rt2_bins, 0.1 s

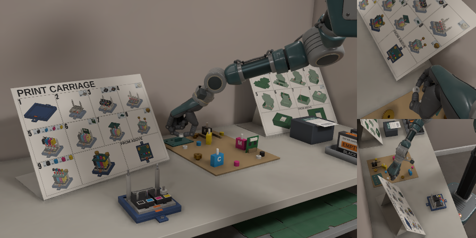R 550 -358 67, 1 0 -100, 99 14 1, 5, tips 18 32 106, 18 60 108, 6 43 69, -10 41 61, -21 40 55. Base. Camera 53 692 445, 42 -87 -26, -90 -44 1

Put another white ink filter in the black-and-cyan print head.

0 125 144 135 128 128 114 249 128 128 128 128 128 128 128 128 128 128 128 128 128 128 128 128 128 128
